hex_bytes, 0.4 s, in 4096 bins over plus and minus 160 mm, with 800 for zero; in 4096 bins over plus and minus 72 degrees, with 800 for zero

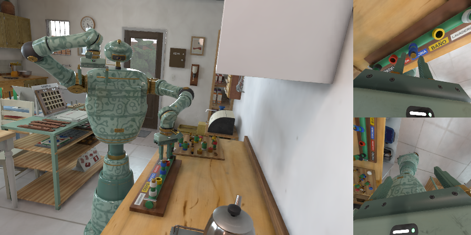R -405 147 1100, 0 100 0, -94 0 -35, 110. L -21 471 1000, 1 100 1, -81 1 -59, 32. Base. Camera 619, 2 26 97, 100 -8 0

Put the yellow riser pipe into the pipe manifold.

80080080080080080000070D40B81D7F77FB829B46800800800
